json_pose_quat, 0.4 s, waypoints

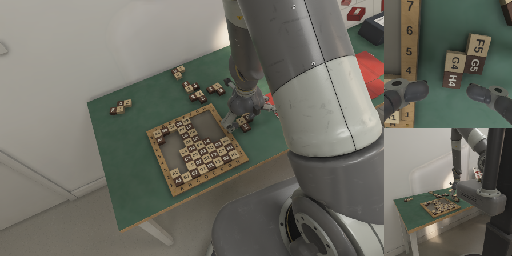R 476 -72 45, 1 -3 -100, 18 -98 3, 47, tips 0 -36 158, 30 125 156, 0 34 160, -30 125 157. Base. Camera 43 188 775, 55 -9 -83, -33 -94 -12
{"arm": {"position": [0.476, -0.072, 0.045], "rotation": [0.013, 0.996, 0.091, 0.003], "gripper": 0.047, "thumb": [0.000, -0.036, 0.158], "index": [0.030, 0.125, 0.156], "middle": [0.000, 0.034, 0.160], "ring": [-0.030, 0.125, 0.157]}, "base": [0.000, 0.000, 0.000]}

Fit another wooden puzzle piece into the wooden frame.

{"arm": {"position": [0.474, -0.083, 0.037], "rotation": [0.013, 0.998, 0.056, 0.003], "gripper": 0.048, "thumb": [0.000, -0.037, 0.158], "index": [0.030, 0.126, 0.156]}}
